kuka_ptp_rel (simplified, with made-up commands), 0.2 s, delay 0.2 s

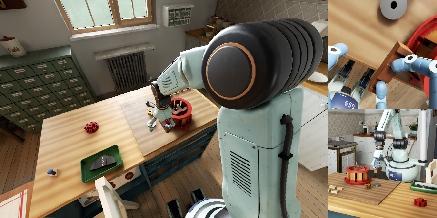R joints -8 16 111 -2 44 90, 423 61 111, 0 0 -100, 16 -99 0, 63, tips 0 -69 147, 23 11 131, -23 11 131. Torso joints 237. Base. Camera 49 184 664, 64 -22 -73, -33 -94 0

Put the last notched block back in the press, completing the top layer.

PTP_REL {A1 2.94, A2 2.83, A3 -7.67, A4 0.62, A5 6.81, A6 16.17}
GRIP(48.7)
